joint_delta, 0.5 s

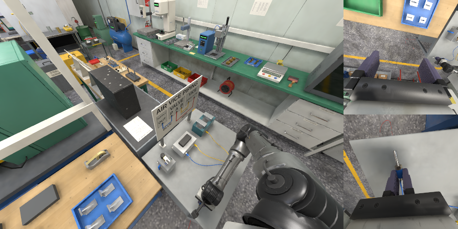R joints 22 57 -101 129 14 -62 -4, 116 -203 910, -2 16 -99, 100 9 0, 13. L joints 100 68 -77 121 105 -107 56, 404 331 1397, 0 0 -100, 0 -100 0, 94. Torso joints 572. Base. Camera 213 -56 1717, 44 -47 -77, -73 -69 0

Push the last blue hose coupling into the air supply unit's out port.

R490507532513505488565488 B500500500
